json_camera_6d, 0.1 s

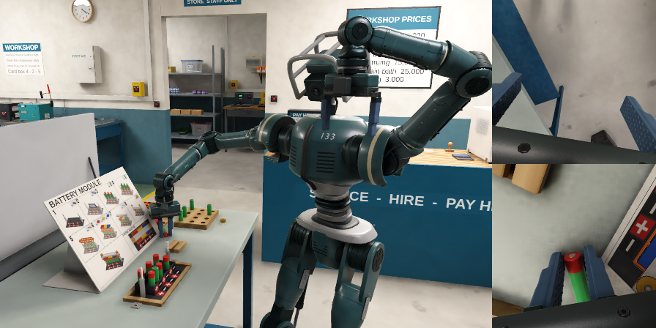R -309 268 1421, -1 97 23, -91 9 -41, 23. L 234 -83 849, -1 97 23, 68 18 -71, 110. Base. Camera 610, 1 -97 -23
{"right": {"position": [-0.309, 0.268, 1.421], "rotation": [0.422, 0.209, -0.882, -0.907, 0.086, -0.413], "gripper": 0.023}, "left": {"position": [0.234, -0.083, 0.849], "rotation": [0.730, -0.155, 0.666, 0.683, 0.175, -0.709], "gripper": 0.110}, "base": [0.000, 0.000, 0.000]}

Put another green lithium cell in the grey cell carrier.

{"right": {"position": [-0.309, 0.268, 1.421], "rotation": [0.421, 0.210, -0.882, -0.907, 0.078, -0.415], "gripper": 0.000}, "left": {"position": [0.234, -0.083, 0.849], "rotation": [0.730, -0.155, 0.666, 0.683, 0.175, -0.709], "gripper": 0.110}, "base": [0.000, 0.000, 0.000]}
